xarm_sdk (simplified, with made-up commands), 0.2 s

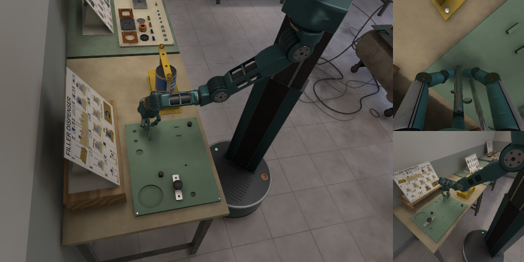R 379 -453 826, 0 0 -100, 41 91 0, 22, tips 0 -19 153, 17 10 152, -17 10 153. Base. Camera 1084 73 1974, -56 -22 -80, -51 85 13
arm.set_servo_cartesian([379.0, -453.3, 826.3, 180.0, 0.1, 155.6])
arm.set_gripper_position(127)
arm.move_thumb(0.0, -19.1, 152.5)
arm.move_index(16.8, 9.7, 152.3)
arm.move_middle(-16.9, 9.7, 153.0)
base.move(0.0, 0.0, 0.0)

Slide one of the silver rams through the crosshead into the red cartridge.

arm.set_servo_cartesian([378.9, -453.2, 826.4, 180.0, 0.1, 155.6])
arm.set_gripper_position(72)
arm.move_thumb(0.0, -14.1, 152.5)
arm.move_index(13.4, 8.0, 152.3)
arm.move_middle(-12.5, 7.1, 152.8)
